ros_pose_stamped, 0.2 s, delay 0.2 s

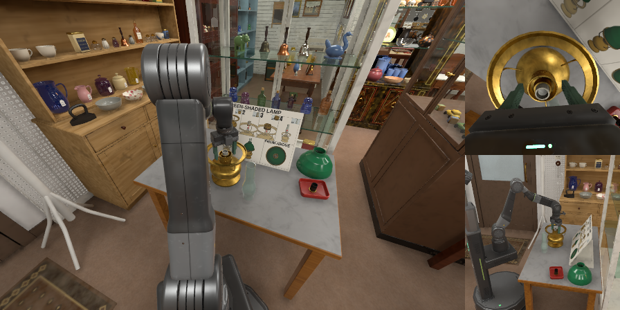R 513 -226 145, 0 0 -100, 11 -99 0, 78. Camera -88 -32 644, 73 -28 -62, -36 -93 0
pose: {position: {x: 0.5131, y: -0.2265, z: 0.1451}, orientation: {x: -0.998, y: -0.056, z: 0.002, w: 0.001}}
gripper: {position: 0.0781}

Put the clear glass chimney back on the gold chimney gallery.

pose: {position: {x: 0.4898, y: -0.2296, z: 0.2152}, orientation: {x: -0.998, y: -0.034, z: -0.044, w: -0.010}}
